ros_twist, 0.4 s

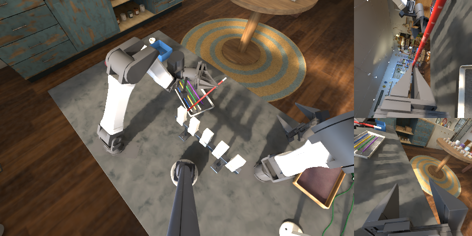R 280 -360 122, 84 42 -35, 55 -69 48, 75. L 346 -74 135, -8 -100 4, -1 -4 -100, 5. Camera -96 11 627, 47 8 -88, 17 -99 0

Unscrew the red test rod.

right_twist: {linear: {x: 0.000, y: 0.000, z: 0.000}, angular: {x: 0.00, y: 0.00, z: 0.00}}
right_gripper: {position: 0.075}
left_twist: {linear: {x: 0.000, y: 0.000, z: 0.000}, angular: {x: -0.07, y: 0.07, z: 0.00}}
left_gripper: {position: 0.000}
